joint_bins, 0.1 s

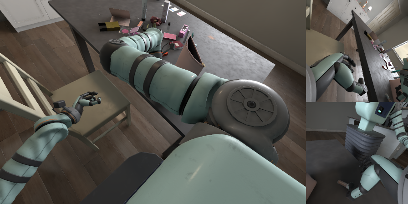R joints 93 5 122 82 17 132 -50, 353 -418 57, -45 -26 -86, -50 86 0, 34, tips 13 8 92, 13 71 92, 6 37 62. L joints 47 22 -56 93 54 -27 110, 469 -142 71, -21 -97 -8, -88 15 45, 25, tips 13 -14 91, 13 -66 92, 5 -36 62. Torso joints 197. Camera 140 -54 541, 29 -44 -85, -69 -72 13

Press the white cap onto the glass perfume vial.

133 127 128 135 124 127 125 105 128 128 128 128 128 128 128 128 128 128 128 128 128 128 128 128 79 128 128 128 128 128 128 128 128 128 128
